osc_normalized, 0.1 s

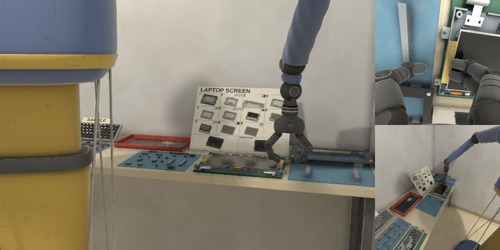R 419 -829 16, 0 0 -100, 33 94 0, 48, tips 0 -34 159, 15 36 160, -15 36 160. Base. Camera -1107 -268 442, 98 -12 -18, -12 -99 0

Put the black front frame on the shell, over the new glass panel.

[0.004, -0.045, 0.032, 0.003, 0.000, 0.112, 0.38, 0.000, 0.000, 0.000, 0.000, 0.000, 0.000, 0.000, 0.000, 0.000, 0.000, 0.000, 0.000]
